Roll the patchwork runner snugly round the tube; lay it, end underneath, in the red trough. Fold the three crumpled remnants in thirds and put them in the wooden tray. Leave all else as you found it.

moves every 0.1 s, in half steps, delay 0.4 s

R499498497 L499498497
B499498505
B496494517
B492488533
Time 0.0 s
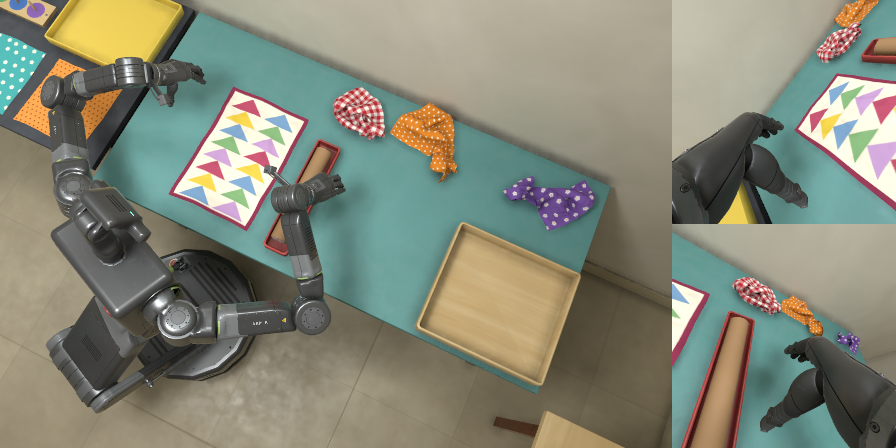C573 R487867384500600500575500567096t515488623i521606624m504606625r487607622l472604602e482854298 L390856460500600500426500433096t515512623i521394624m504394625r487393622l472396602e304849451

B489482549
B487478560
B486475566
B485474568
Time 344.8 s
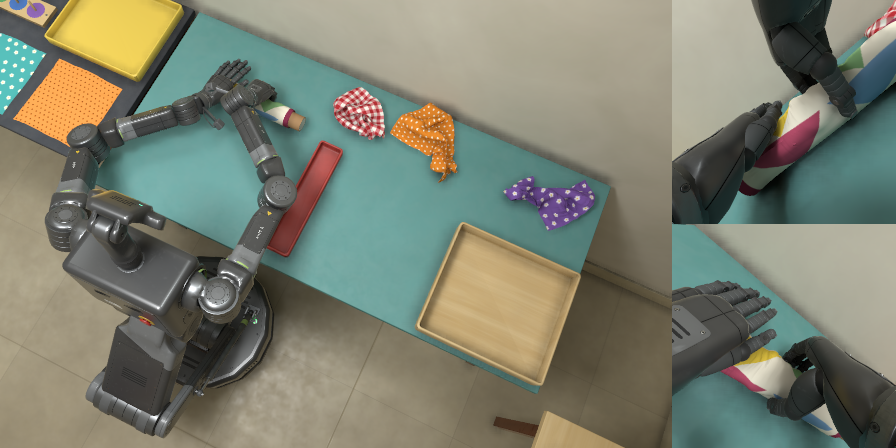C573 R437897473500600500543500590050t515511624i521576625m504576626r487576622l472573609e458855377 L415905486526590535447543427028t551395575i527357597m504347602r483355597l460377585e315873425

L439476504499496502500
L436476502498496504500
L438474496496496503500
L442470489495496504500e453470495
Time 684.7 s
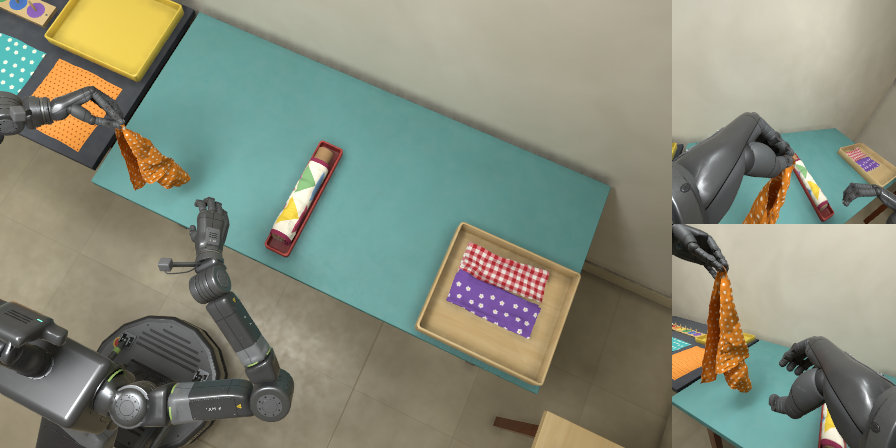C573 R413822353455575549532463587046t514516624i521577626m504577625r488577622l472579610e461833248 L375780397577556469450521416000t513460625i521450625m503452626r487453622l472451609e266799360

R502528510500494513500 L495510493502516501500
R500528509500496513500 L495508493502518501500
R500530509500496513500 L495510493502518501500
R499528511500494516500 L495508493502518501500
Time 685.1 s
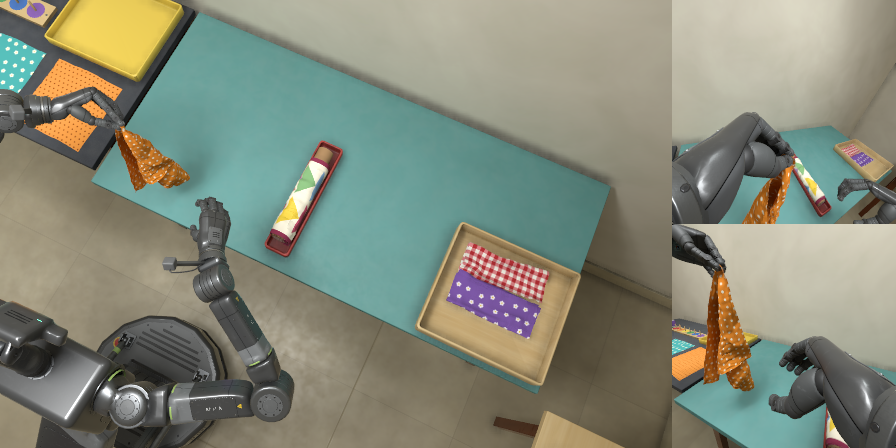C573 R413825354451573548532464588046t514516624i521577626m504577625r488577622l472579610e461834247 L375781396575556464446521419000t513460625i521450625m503452626r487453622l472451609e266800361

R501530512500494516500 L495510493502518501500
R501528512500494513500 L495510493500518500500
R499528511500494513500 L497510494499518502500
R498528512500494513500 L495510493501518503500
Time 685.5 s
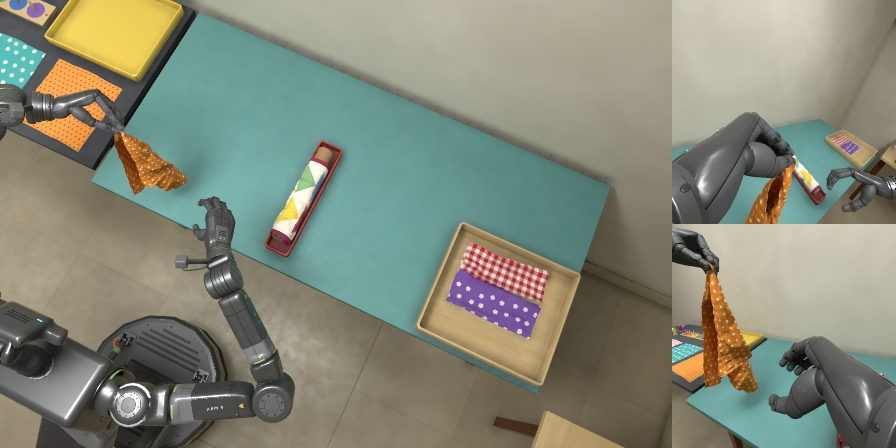C573 R413831356442568546532468589046t514516624i521577626m504577625r488577622l472579610e462838246 L374783395570557457436522426000t513459625i521450625m503452626r487453622l472451609e268804363

R498528512499496515500 L495510493502518501500
R496526512499496515500 L495510493502518501500
R492524511500496513500 L498510492502518501500
R489522512500496513500 L498510492502518501500
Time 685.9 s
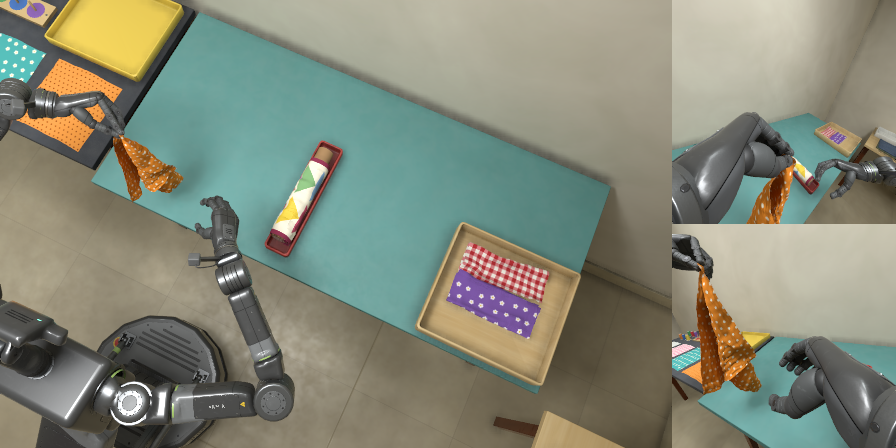C573 R412837359434562543532471590046t514516624i521577626m504577625r488577622l472579610e462842246 L373785394563558448427521435000t513459625i521451625m503452626r487453622l472451609e271807365

R486522513500496513500 L498510492502516501500
R483522514500496513500 L498512492502516501500
R483520514500496513500 L498512490502518501500
R483520514498496512500e498512517 L498512492502518501500
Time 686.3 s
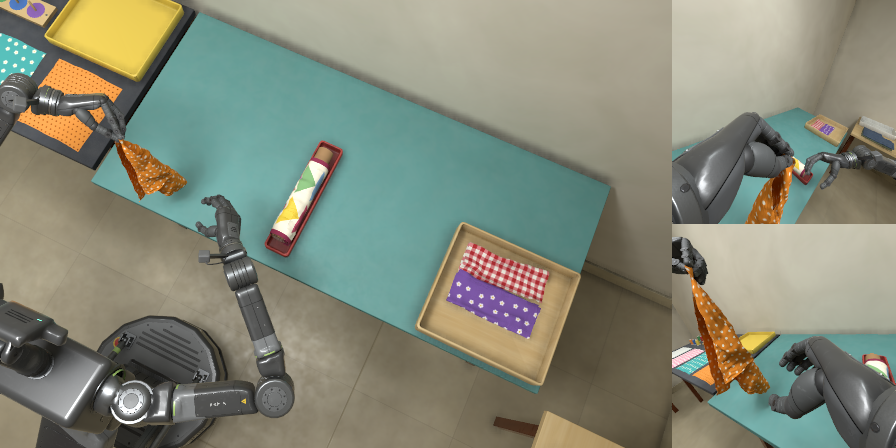C573 R412842362427555540532475592046t514516624i521577626m504577625r488577622l472579610e461845248 L373788392556559442420521444000t513459625i521451625m503452627r487453622l472451609e275809366

R483520514498496512500e497514514 L498510490504518502500
R483518514499496515500e495518518 L498512492504518502500
R484520512499496515500 L497510489503518499500
R484520512500496513500 L498514492502516501500
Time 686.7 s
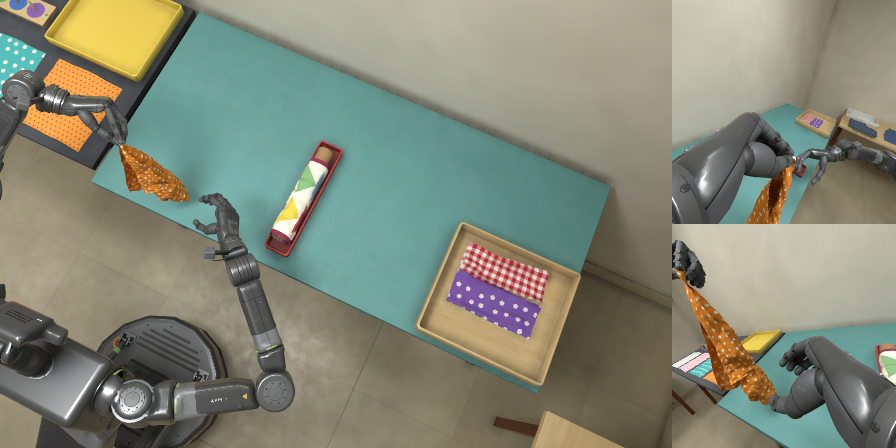C573 R409846364421548538531479593046t514516624i521577626m504577625r488577622l472579610e461849250 L372791391548560436414521454000t513459625i521451625m503451627r487453622l472451609e279810367

R486518513499496511500 L498510492502514501500
R487516511499496511500 L498508492502514501500e532508499
R489512508500498509500 L498506492502512501500e530508498
R491506504499498506500 L498506495502508501500
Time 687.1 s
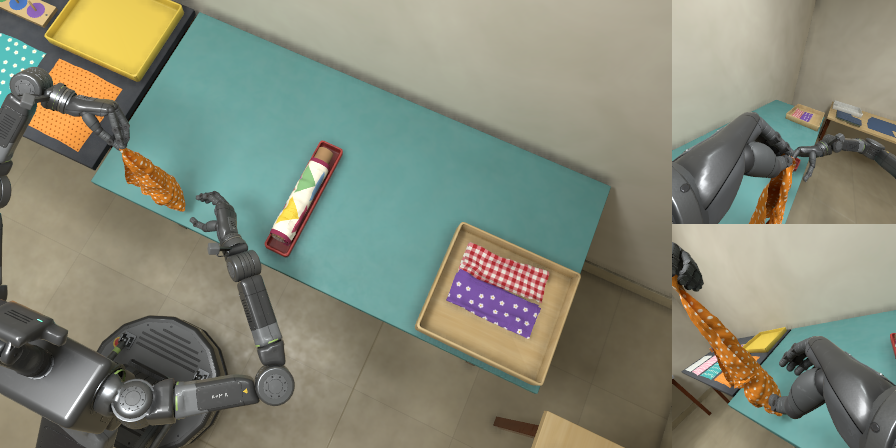C573 R406850367415540535530483594046t514516624i521577626m504577625r488577622l472579610e460852253 L372793389540562432409521465000t513459625i521451625m503451627r487453622l472451609e284811367

R494502503
hold
hold
hold
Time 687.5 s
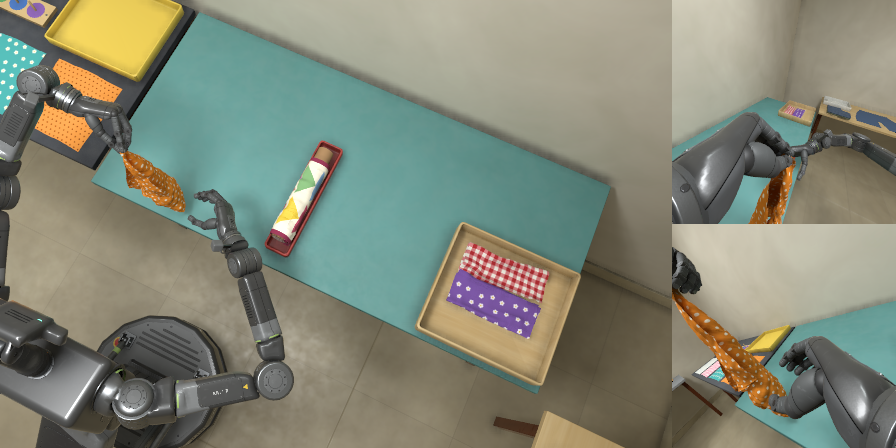C573 R404854369412534533529486594046t514516624i521577626m504577625r488577622l472579610e459857256 L372796388533563430406521474000t513459624i521451625m503451627r487453622l472451609e290812367

hold
hold
hold
hold
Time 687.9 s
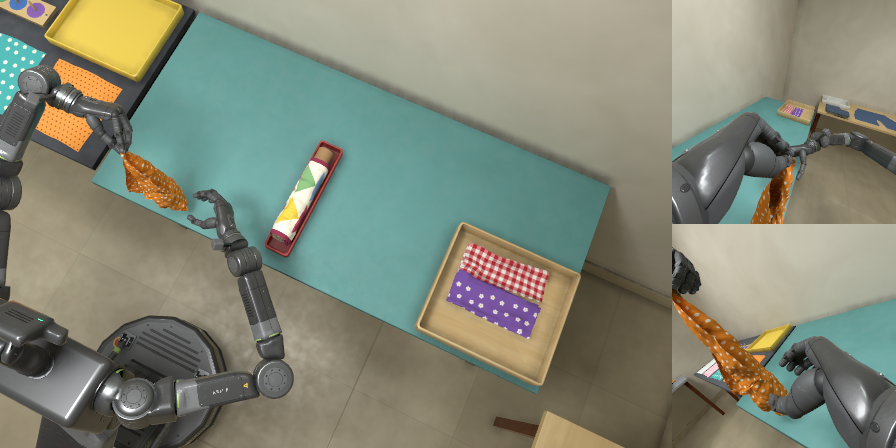C573 R403854370412534532529486595046t514516624i521577626m504577625r488577622l472579610e459857257 L372796388533563430406521475000t513459624i521451625m503451627r487453622l472451609e291812366

hold
hold
hold
hold
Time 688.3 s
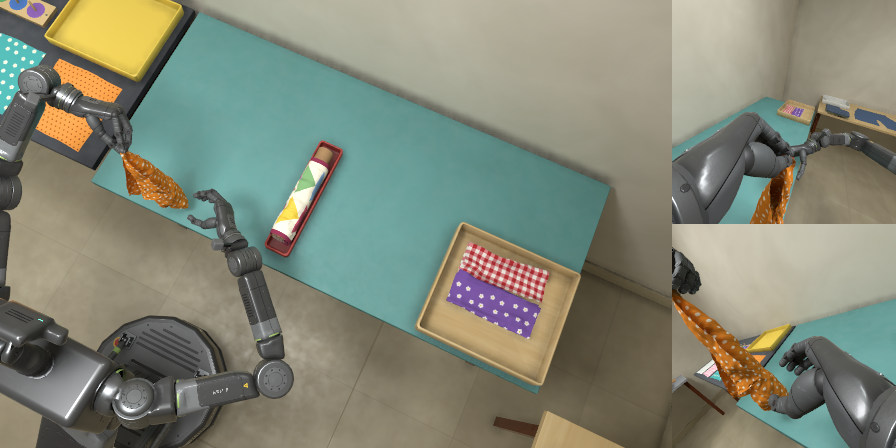C573 R403854370412534532529486595046t514516624i521577626m504577625r488577622l472579610e459857257 L372796388533563430406521474000t513459624i521451625m503451627r487453622l472451609e291812366

hold
hold
hold
hold
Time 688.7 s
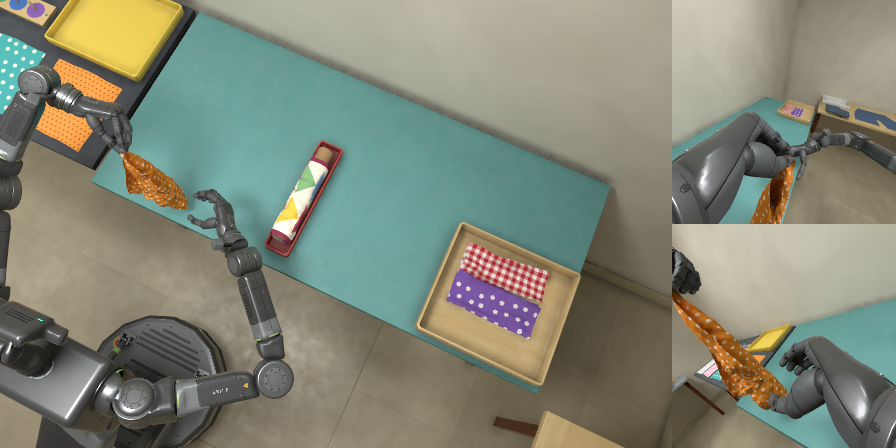C573 R403854370412534532529486595046t514516624i521577626m504577625r488577622l472579610e459857257 L372796388533563430406521474000t513459624i521451625m503451627r487453622l472451609e291812366

hold
hold
hold
hold
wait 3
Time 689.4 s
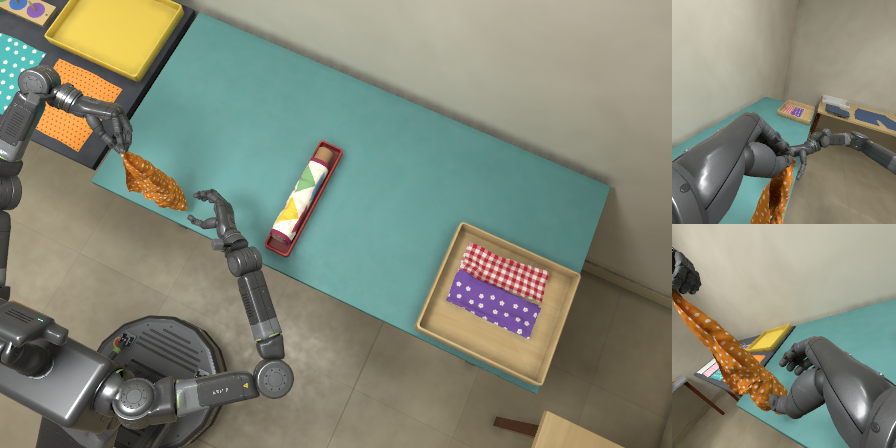C573 R403854370412534532529486595046t514516624i521577626m504577625r488577622l472579610e459857257 L372796388533563430406521474000t513459624i521451625m503451627r487453622l472451609e291812366

hold
hold
hold
hold
hold
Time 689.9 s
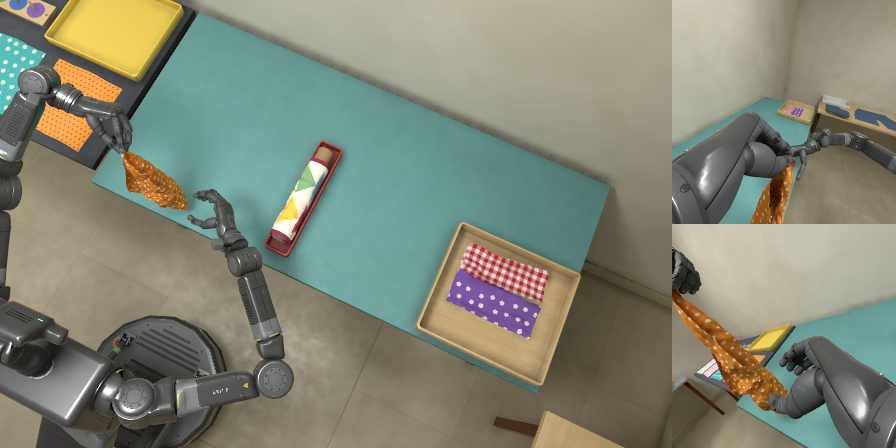C573 R403854370412534532529486595046t514516624i521577626m504577625r488577622l472579610e459857257 L372796388533563430406521474000t513459624i521451625m503451627r487453622l472451609e291812366

hold
hold
hold
hold
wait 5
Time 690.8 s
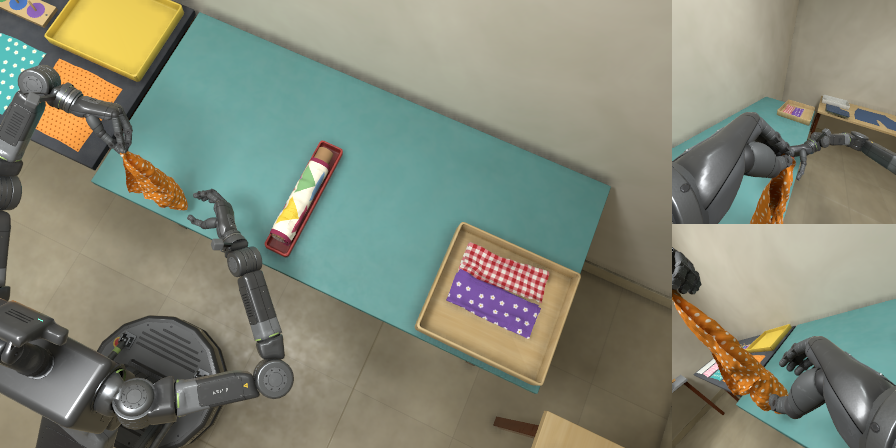C573 R403854370412534532529486595046t514516624i521577626m504577625r488577622l472579610e459857257 L372796388533563430406521474000t513459624i521451625m503451627r487453622l472451609e291812366

hold
hold
hold
hold
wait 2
